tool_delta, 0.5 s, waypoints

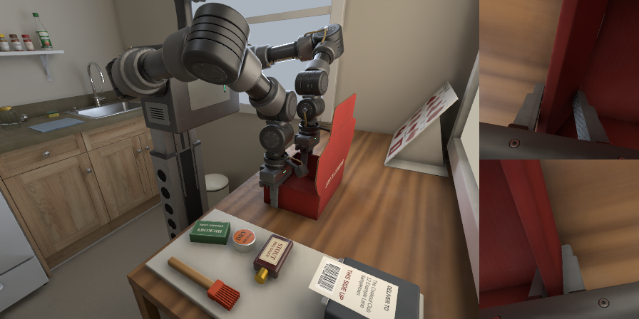R 87 415 595, 0 100 0, -58 0 -82, 9. L 223 391 782, -1 100 0, -58 0 -81, 37. Base. Camera 431, -2 42 91, 100 5 0

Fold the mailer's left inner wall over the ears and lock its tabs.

R501499501500500500497 L500494521501500500469 B500500500
